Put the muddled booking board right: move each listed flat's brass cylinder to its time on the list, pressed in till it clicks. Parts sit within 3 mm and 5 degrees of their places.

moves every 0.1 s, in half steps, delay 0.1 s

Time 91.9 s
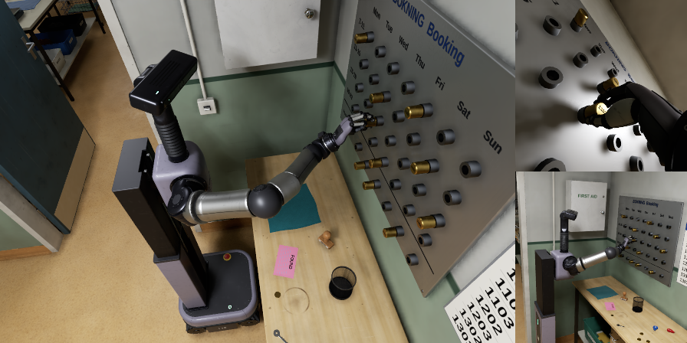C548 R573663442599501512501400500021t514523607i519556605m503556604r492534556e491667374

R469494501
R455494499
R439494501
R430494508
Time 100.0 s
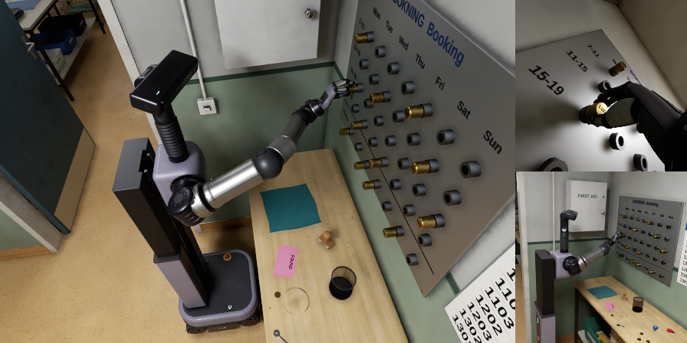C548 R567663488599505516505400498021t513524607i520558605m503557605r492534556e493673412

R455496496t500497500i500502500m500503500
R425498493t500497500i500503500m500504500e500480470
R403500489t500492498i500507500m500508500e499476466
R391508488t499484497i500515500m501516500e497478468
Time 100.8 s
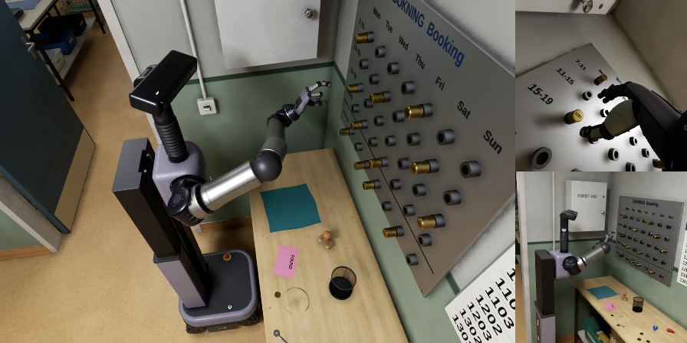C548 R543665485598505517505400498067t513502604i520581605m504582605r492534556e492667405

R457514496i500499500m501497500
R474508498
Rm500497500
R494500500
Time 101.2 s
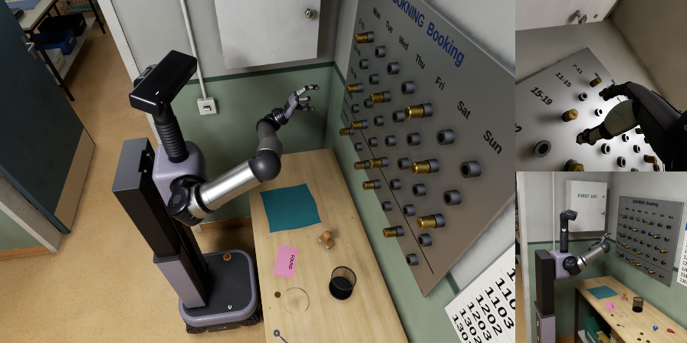C548 R535667484599505517505400498076t513495604i520583605m505585605r492534556e492666405

hold
hold
hold
hold
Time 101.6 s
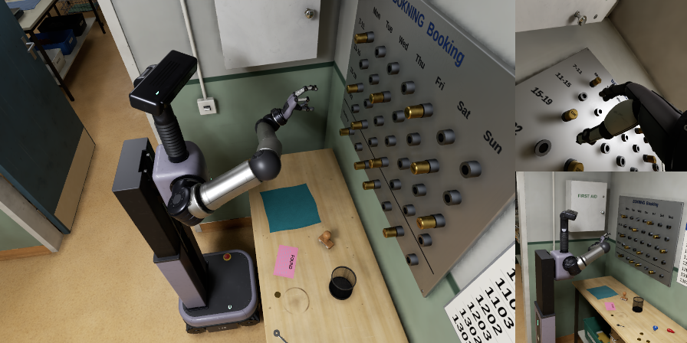C548 R534668484599505517505400498075t513495604i520583605m505583605r492534556e492665405

hold
hold
hold
hold
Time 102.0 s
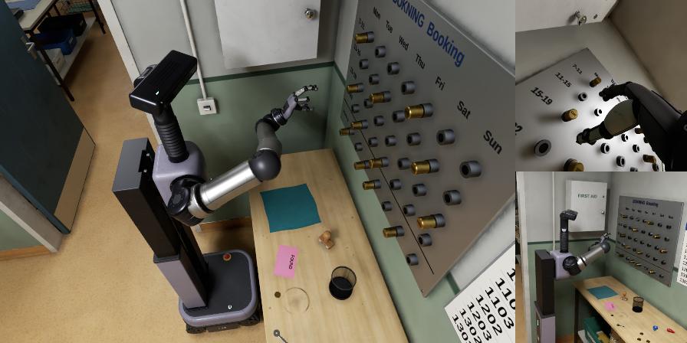C548 R534668484599505517505400498075t513495604i520583605m505583605r492534556e492665405

done
